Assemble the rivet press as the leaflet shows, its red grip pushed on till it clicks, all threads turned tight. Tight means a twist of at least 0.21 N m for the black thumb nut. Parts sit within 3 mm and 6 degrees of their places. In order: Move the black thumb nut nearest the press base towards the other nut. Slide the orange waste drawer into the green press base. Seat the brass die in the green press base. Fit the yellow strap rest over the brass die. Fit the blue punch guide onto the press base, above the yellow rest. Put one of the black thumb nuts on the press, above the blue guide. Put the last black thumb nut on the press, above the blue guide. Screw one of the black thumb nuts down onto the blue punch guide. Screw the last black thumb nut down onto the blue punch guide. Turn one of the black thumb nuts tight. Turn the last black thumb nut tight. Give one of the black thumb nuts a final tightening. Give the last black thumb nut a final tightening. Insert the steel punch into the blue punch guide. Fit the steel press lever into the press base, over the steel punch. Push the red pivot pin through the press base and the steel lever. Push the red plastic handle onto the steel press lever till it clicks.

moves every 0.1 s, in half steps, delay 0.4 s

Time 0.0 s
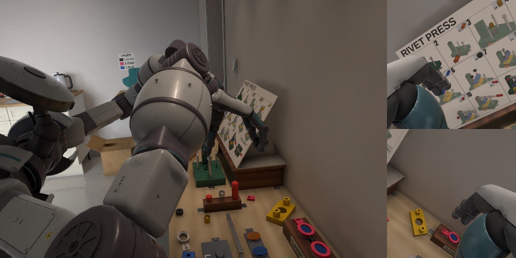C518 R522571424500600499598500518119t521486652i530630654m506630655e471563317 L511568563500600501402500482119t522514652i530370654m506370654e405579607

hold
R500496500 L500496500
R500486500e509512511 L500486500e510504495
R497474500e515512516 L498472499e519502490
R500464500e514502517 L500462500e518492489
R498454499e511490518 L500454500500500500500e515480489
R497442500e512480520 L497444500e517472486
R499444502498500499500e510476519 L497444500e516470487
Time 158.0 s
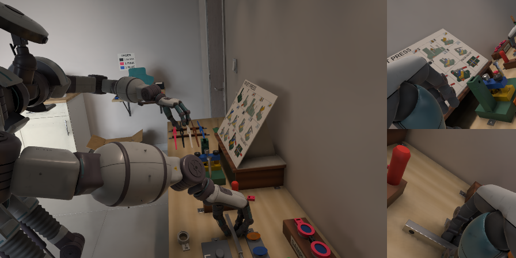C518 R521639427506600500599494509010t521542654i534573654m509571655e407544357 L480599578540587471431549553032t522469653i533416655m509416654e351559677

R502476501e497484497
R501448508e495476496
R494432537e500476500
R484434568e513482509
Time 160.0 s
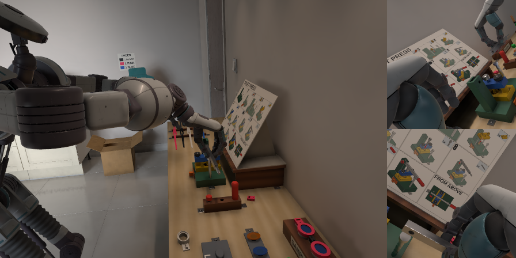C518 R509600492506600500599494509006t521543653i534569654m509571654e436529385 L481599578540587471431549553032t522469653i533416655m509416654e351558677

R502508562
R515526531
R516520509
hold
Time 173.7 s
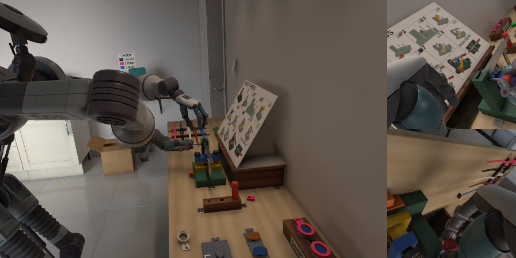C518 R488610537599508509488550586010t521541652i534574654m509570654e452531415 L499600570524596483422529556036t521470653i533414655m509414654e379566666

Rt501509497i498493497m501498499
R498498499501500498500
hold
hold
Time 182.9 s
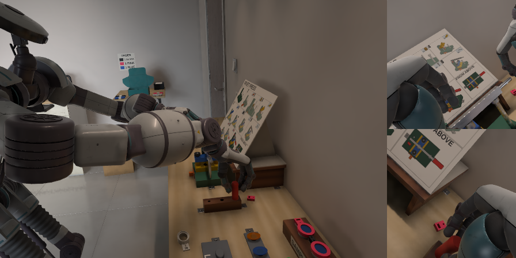C518 R528624463499600500594501535031t522533652i534584655m509585655e426543373 L494598530552584486419554524036t522470653i533414655m509414654e392597644

Rt500504500i500495500m500495500
Rt500504500i500494500m500495500
Rt500504500i500495500m500495500
Rt500499500i500499500m500494500
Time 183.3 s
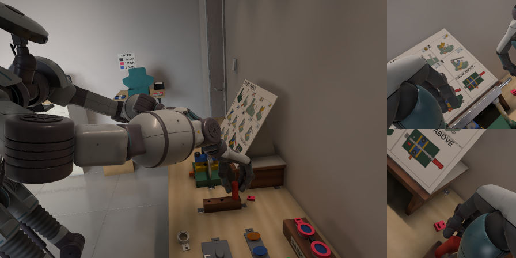C518 R528624463499600500594501535021t521536653i534577655m509578655e426543373 L494598530552584486419554524036t522470653i533414655m509414654e392597644

Rm500494500
Rt500502499i500497499m500499499
Rt501515496i499492498m500496497
Rt502524493i498488496m499492495
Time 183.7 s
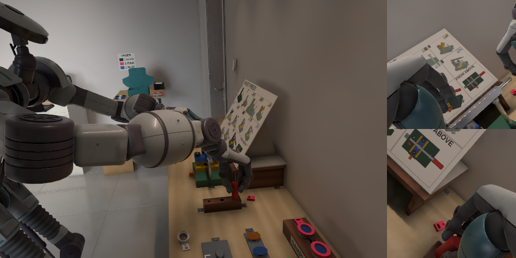C518 R528624463499600500594501535015t521538653i534574655m509573655e426543373 L494598530552584486419554524036t522470653i533414655m509414654e392597644

R500500500t502521494i498490497m499492496
R500496500t502521493i498489496m499490495
R500474500503500500500i498488496
R498452499509502502500
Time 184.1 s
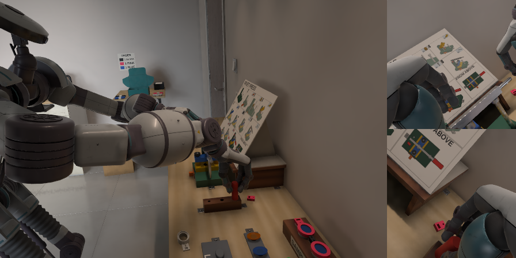C518 R528624463499600500594501535011t521540653i534573655m509571654e426543373 L494598530552584486419554524036t522470653i533414655m509414654e392597644

R491454498528506511500t502522493i497487495
R484474497544510519500e468508470
R482490493554514523500t502524492i497487495m499489495e463520466
R483494496557516522500t503527490i497485494m499487494e460528466
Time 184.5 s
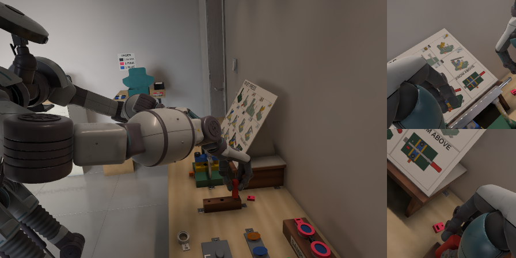C518 R528619464499600502594501535010t522541653i535572655m509571654e425542372 L494598530552584486419554524036t522470653i533414655m509414654e392597644

R481502494557516522500t503529489i497484494m499486493e459540468
R481496497558516521500e459544471
R480500496557516522500e461550475
R478504495559516524500e459558478
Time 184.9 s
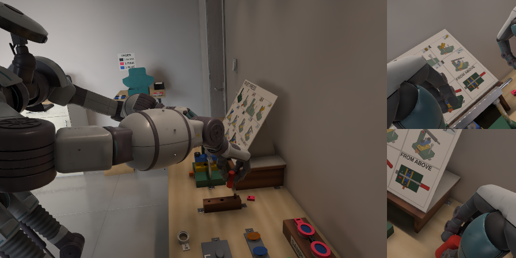C518 R524615465486592537596504527010t521541653i534572655m508571654e418546365 L494598530552584486419554524036t522470653i533414655m509414654e392597644

R479502497560516522500e462562483
R477504499557516522500
R477506502557516522500
R478504505556516521500
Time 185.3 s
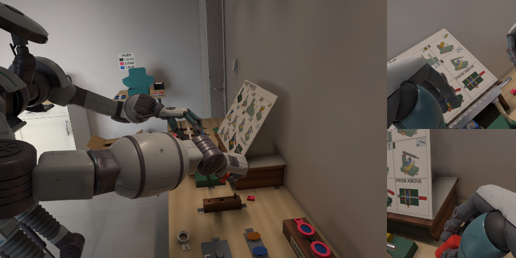C518 R519613466480566572598510518009t521542653i535572655m508571654e410555360 L494597530552584486419554524036t522470653i533414655m509414654e392596644

R477508509556514521500
R476506516551514520500
R479510527540510515500
R486508538523506509500
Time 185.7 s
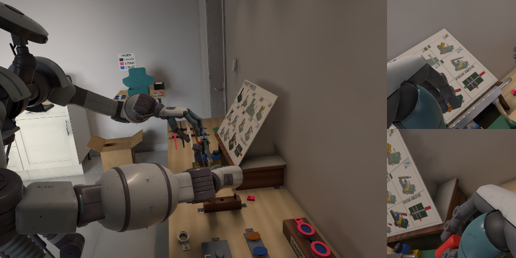C518 R515611467482529594597518513009t521542653i535572655m508571654e401569358 L494598530552584486419554524036t522470653i533414655m509414654e392596644

R492506530e495536515
R498502514e496520507
Re497508503
hold
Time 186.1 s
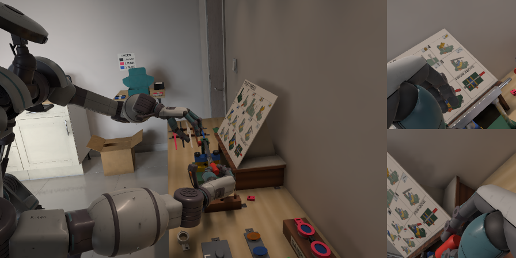C518 R511611474488500599596526512009t521542653i535572655m508571654e395583360 L494597530552584486419554524036t522470653i533414655m509414654e392596644

R499500502
R498504509503504500500
R499502517504508498500
R497502519503508500500
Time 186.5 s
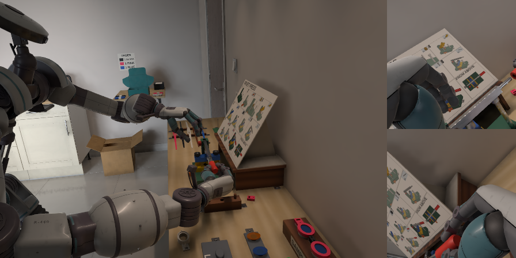C518 R511611474488500599596526512009t521542653i535572655m508571654e395585361 L494597530552584486419554524036t522470653i533414655m509414654e392596644

R499498517e498514506
R497500516i496484493e499516507
R496502517e501514508
R499498510e500506506
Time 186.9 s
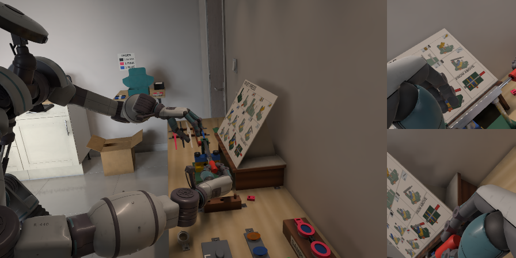C518 R511611477492498600596525508009t521542653i535572655m508571654e394588362 L494598530552584486419554524036t522470653i533414655m509414654e392596644

hold
hold
hold
R498500514
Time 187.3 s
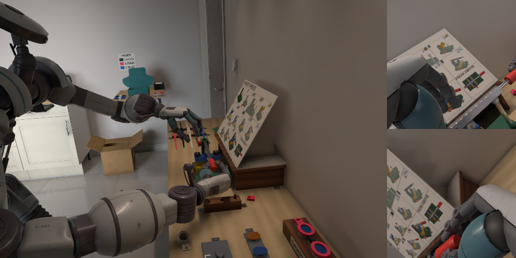C518 R510611480493498600596525508009t521542653i535571654m508571654e394590363 L494597530552584486419554524036t522470653i533414655m509414654e392596644

R498500527498498499500e507514511
R498500533e508520515
R498502530497498500500e507518514
R496500526e505512512
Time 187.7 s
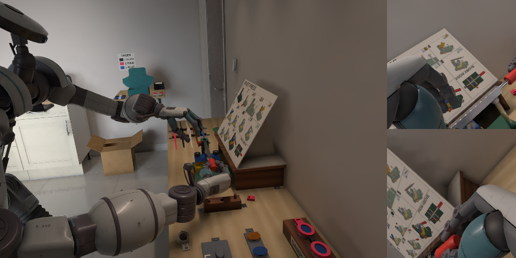C518 R510611482492498600596525508009t521542653i535571654m508571654e394590363 L494597530552584486419554524036t522470653i533414655m509414654e392596644

R496500523t503528489m500487494e504510511
R495500522e503510508
R492502528e505510510
R491500535
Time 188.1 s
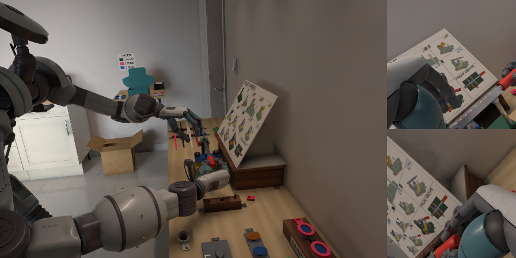C518 R510611487491499600596525509009t521542653i535571654m508571654e396594366 L494597530552584486419554524036t522470653i533414655m509414654e392596644

R490500539t503529489i496485495
R490500539
hold
hold
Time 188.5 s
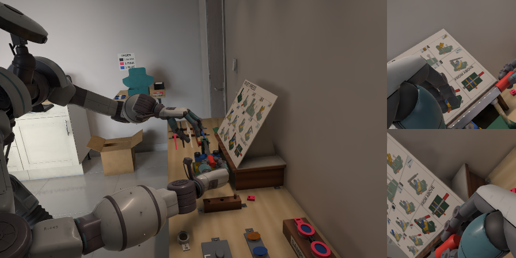C518 R510611488492499600597525508009t522541652i535571654m509571654e396595367 L494597529552584486419554525036t522470653i533414655m509414654e393596643

R494500526
R495502515
R497502503
R500502497500500500500
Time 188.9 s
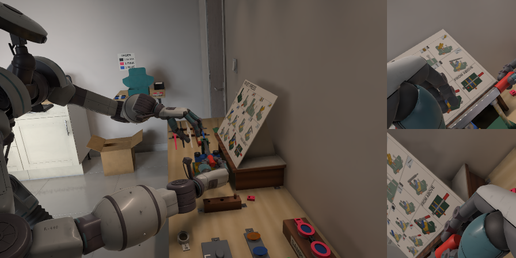C518 R510611488493499600597525507009t522541652i535571654m509571654e396595367 L494597529552584486419554525036t522470653i533414655m509414654e392596643

R500502497
hold
hold
R499502504
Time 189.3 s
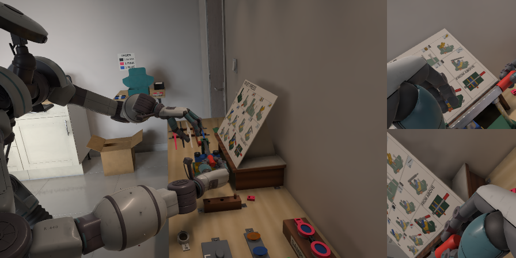C518 R510611488492499600597525508009t522541652i535572655m509571654e395596367 L494597531552584486419554524036t522470653i533414655m509414654e392596644

R498502506
R499502504
hold
hold
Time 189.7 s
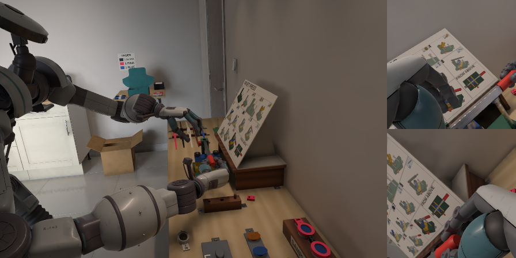C518 R510611488492499600597525508009t522542652i535572655m509571654e395596367 L494598530552584486419554524036t522470653i533414655m509414654e392596644

Rt502522493i497488496m499489495
Rt501508498i499496499m500496499
Rt500499500i500501500m500501500
hold
Ri500501500m500501500
Rt500500499i500501500m500501500
Rt500498500i500503500m500503500
Rt500493500i500509499m500509500
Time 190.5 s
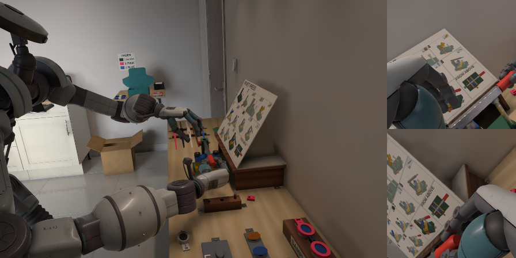C518 R510611488492499600597525508013t522540653i535573655m509572655e395596367 L494598530552584486419554524036t522470653i533414655m509414654e392596644

Rt500489501i500513499m500513500
Ri498512499m500511500
Rt500496500i498505500m500506500
hold
R501500496 L496498502
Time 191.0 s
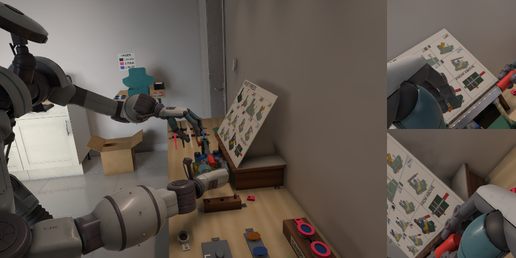C518 R510611488492499600596525508028t522533653i535582654m509581654e395596367 L494598530552584486419554524036t522470653i533414655m509414654e392596644

R502500473i500499500 L478486513
R504498449 L457472526
R503492429 L435456536
R501484419 L425452541e457458553
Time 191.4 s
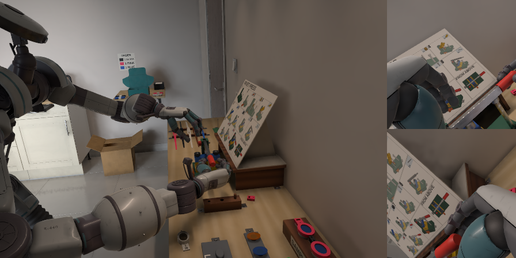C518 R510611488492499600597525508037t522529653i533587654m509587654e395596367 L494597530552584486419554524036t522470653i533414655m509414654e392596644

R493472413e462488470 L435458536e461458548
R487460413 L453468528e470468535
R487460429e464482472 L474482515e483482517
R491470445e472494484 Le495492506
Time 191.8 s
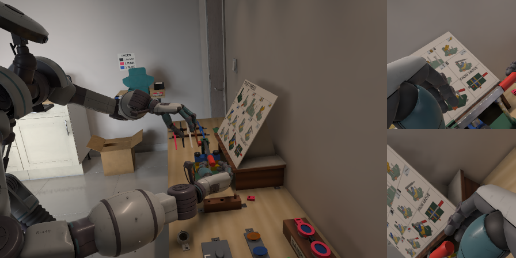C518 R510610477492500600596525508037t522529653i533586654m509587654e389595363 L484591536552584485419554524036t522470653i533414655m509414654e385591653

R495486472
hold
R502500501
hold
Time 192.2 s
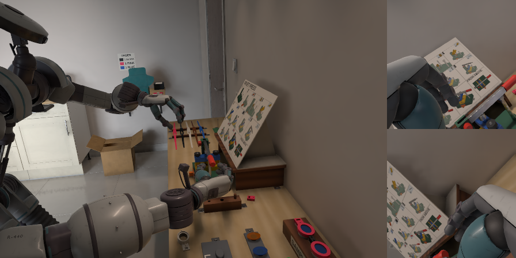C518 R508603460492500600597525507037t522529653i533586654m509587654e382591357 L475585541552584485419554524036t522470653i533414655m509414654e380586657

L498500499
hold
L498500499
R500500500 L498498499
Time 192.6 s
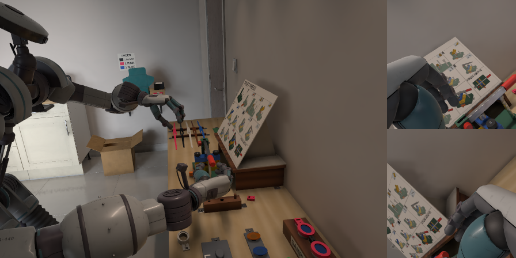C518 R507602458492500600597525508037t522529653i533586654m509587654e381591357 L475585541552584486419554524036t522470653i533414655m509414654e381586657

hold
hold
hold
hold
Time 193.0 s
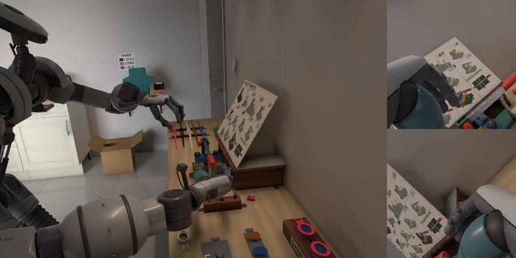C518 R507602458492499600597525508037t522529653i533586654m509587654e381591357 L475585541552584486419554524036t522470653i533414655m509414654e381586657

hold
hold
hold
hold
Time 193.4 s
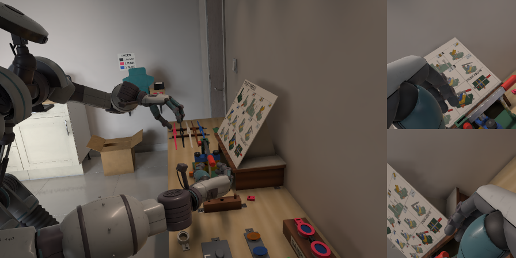C518 R507602458492499600597525508037t522529653i533586654m509587654e381591357 L475585541552584486419554524036t522470653i533414655m509414654e381586657

hold
hold
hold
hold
